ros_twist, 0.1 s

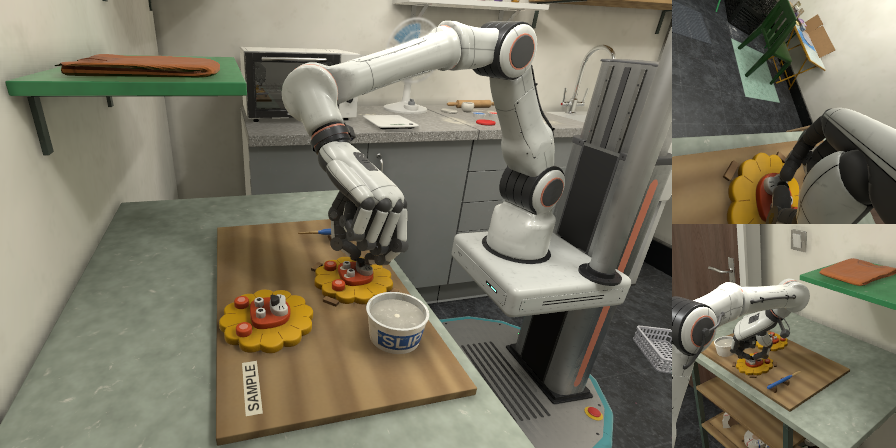R 572 277 45, 17 18 -97, -69 72 1, 0, tips 25 51 155, 26 80 157, 9 64 89, -14 61 79, -31 60 72. Base. Camera 745 836 391, -20 -88 -43, -98 21 4

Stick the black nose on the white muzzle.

twist: {linear: {x: 0.000, y: 0.000, z: 0.000}, angular: {x: 0.00, y: 0.00, z: 0.00}}
gripper: {position: 0.000}
thumb: {thumb_x: -0.001, thumb_y: -0.025, thumb_z: 0.009}
index: {index_x: -0.001, index_y: 0.025, index_z: 0.010}
middle: {middle_x: 0.000, middle_y: 0.000, middle_z: 0.000}
ring: {ring_x: 0.000, ring_y: 0.000, ring_z: 0.000}
little: {little_x: 0.000, little_y: 0.000, little_z: 0.000}
cmd_vel: {linear: {x: 0.000, y: 0.000}, angular: {z: 0.00}}
